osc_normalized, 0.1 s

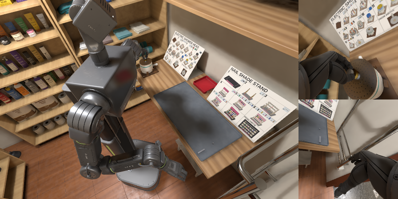R 380 -199 138, 0 0 -100, 100 0 0, 81, tips 13 -10 103, 18 89 104, 3 90 105, -11 90 102, -24 88 86. L -45 692 160, 0 0 -100, -46 -89 0, 11, tips 13 -27 104, 20 -49 105, 5 -52 105, -8 -34 54, -18 -33 48. Base. Camera 399 -407 925, -26 60 -75, 96 27 -11

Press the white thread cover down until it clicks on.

[0.000, 0.000, 0.000, 0.000, 0.000, 0.000, -1.00, 0.000, 0.000, 0.000, 0.000, 0.000, 0.000, 0.000, 0.000, 0.000, 0.000, 0.000, 0.000, 0.000, 0.000, 0.000, 0.001, 0.001, 0.007, 0.000, 0.000, 0.000, 1.00, 0.001, -0.010, -0.001, -0.003, 0.010, -0.004, 0.001, 0.006, 0.000, 0.000, 0.000, 0.000, -0.002, 0.000, -0.009, 0.000, 0.000, 0.000]
